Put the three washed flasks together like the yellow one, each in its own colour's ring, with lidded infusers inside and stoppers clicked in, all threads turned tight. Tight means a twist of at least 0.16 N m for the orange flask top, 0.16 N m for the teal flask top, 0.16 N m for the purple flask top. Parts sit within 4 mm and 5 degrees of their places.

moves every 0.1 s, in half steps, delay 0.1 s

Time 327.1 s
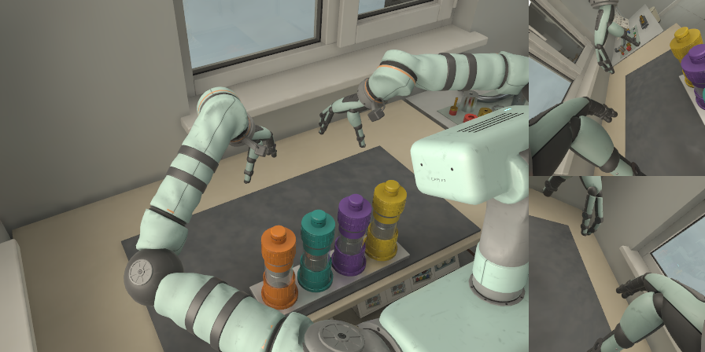C541 R538653464500600500419500558081t512490603i518587605m504590605e631615450 L493654440500600500451500413081t512511603i518412605m503410605e454647364

hold
hold
hold
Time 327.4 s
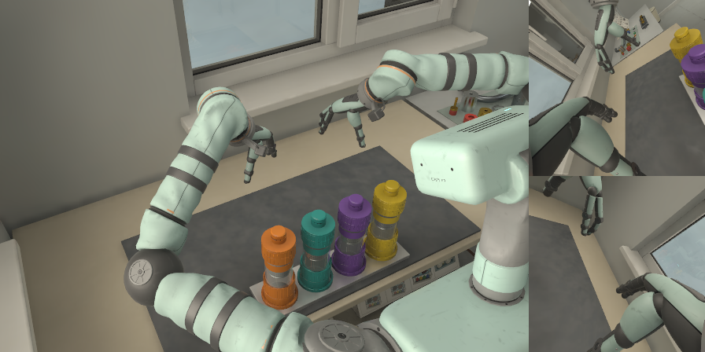C541 R538653464500600500419500558081t512490603i518587605m504590605e631615450 L493654440500600500451500413081t512511603i518412605m503410605e454647364

done
